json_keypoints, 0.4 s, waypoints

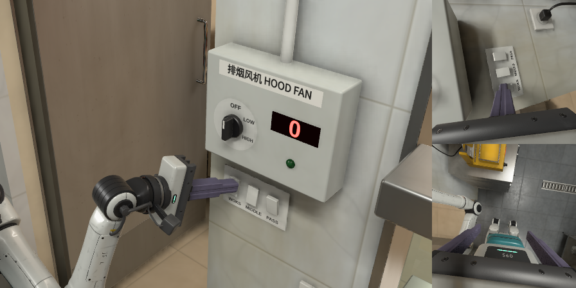R 302 38 1338, 0 0 -100, 0 -100 0, 128. L 445 573 1263, 24 94 -26, -7 -25 -97, 0. Camera 953 -106 1833, -55 68 -49, 77 64 3
{"right": {"points": [302.3, 37.6, 1458.1, 302.4, 111.8, 1338.2, 302.3, -36.2, 1337.9]}, "left": {"points": [416.0, 460.5, 1294.0, 443.9, 570.3, 1253.2, 445.2, 575.3, 1272.5]}}

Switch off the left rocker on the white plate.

{"right": {"points": [302.4, 39.1, 1458.0, 302.5, 113.1, 1338.0, 302.4, -34.9, 1338.0]}, "left": {"points": [417.1, 432.5, 1290.2, 443.6, 537.3, 1230.1, 447.6, 552.3, 1288.1]}}
